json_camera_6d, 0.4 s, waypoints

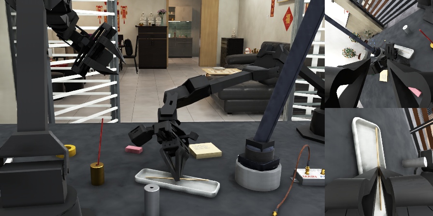R 30 153 701, 4 86 -51, -38 -46 -80, 2. L -109 -102 776, 76 54 -37, -58 82 0, 31. Camera 1141, 0 -97 -24
{"right": {"position": [0.030, 0.153, 0.701], "rotation": [0.926, -0.225, -0.304, -0.377, -0.464, -0.802], "gripper": 0.002}, "left": {"position": [-0.109, -0.102, 0.776], "rotation": [-0.304, -0.213, -0.929, -0.579, 0.815, 0.003], "gripper": 0.031}}

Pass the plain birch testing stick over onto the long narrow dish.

{"right": {"position": [0.031, 0.155, 0.701], "rotation": [0.925, -0.227, -0.304, -0.377, -0.462, -0.802], "gripper": 0.017}, "left": {"position": [-0.109, -0.102, 0.776], "rotation": [-0.304, -0.211, -0.929, -0.580, 0.815, 0.005], "gripper": 0.030}}
